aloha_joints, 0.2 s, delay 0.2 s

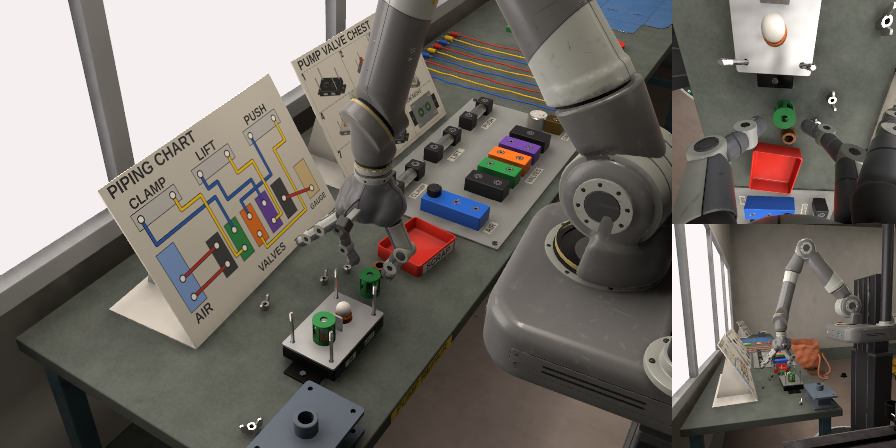R joints 11 32 -5 132 4 19 -22, 431 -99 852, -1 0 -100, 100 -9 -1, 46, tips 0 -36 176, 30 125 157, 0 34 178, -30 122 159. Torso joints 801. Camera 7 796 1671, 39 -70 -60, -88 -48 0
[0.186, 0.557, -0.079, 2.304, 0.063, 0.336, -0.392, 0.30, 0.000, -0.036, 0.176, 0.030, 0.125, 0.157, 0.000, 0.034, 0.178, -0.030, 0.122, 0.159, 0.801]

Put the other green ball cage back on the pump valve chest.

[0.200, 0.609, -0.066, 2.291, 0.080, 0.290, -0.387, 0.23, 0.000, -0.028, 0.176, 0.030, 0.124, 0.158, 0.000, 0.025, 0.178, -0.030, 0.125, 0.157, 0.801]
